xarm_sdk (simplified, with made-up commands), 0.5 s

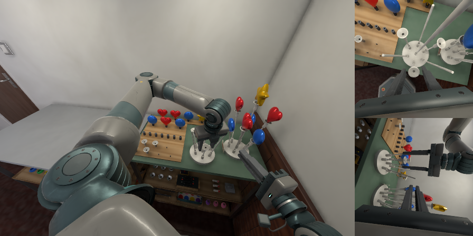R 500 86 240, 52 84 -12, 6 10 99, 9. L 479 238 168, 17 12 -98, 85 -52 8, 54. Base. Head 46 38. Camera 114 64 650, 54 57 -62, 72 -69 0
right.set_servo_cartesian([499.8, 86.2, 239.5, 96.9, -0.1, 148.3])
right.set_gripper_position(63)
left.set_servo_cartesian([479.3, 238.2, 167.9, 175.2, -11.0, 59.3])
left.set_gripper_position(362)
base.move(0.0, 0.0, 0.0)
head.move(46.2, 38.0)

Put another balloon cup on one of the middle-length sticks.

right.set_servo_cartesian([499.6, 86.2, 239.8, 96.9, -0.1, 148.3])
right.set_gripper_position(65)
left.set_servo_cartesian([466.2, 249.3, 218.0, 175.4, -10.4, 58.8])
head.move(46.0, 38.0)
